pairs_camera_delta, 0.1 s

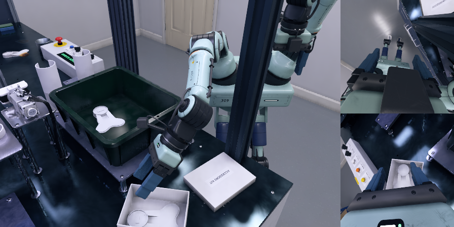R -72 174 664, -59 79 17, -19 -35 92, 69. L 344 -135 819, 1 80 60, -100 0 1, 94. Camera 679, -1 -80 -60

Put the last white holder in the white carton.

R: position x=-10 y=-81 z=-4 rotation rx=+2.1 ry=+9.7 rz=+0.4 grip=+11 | L: position x=+0 y=+0 z=+0
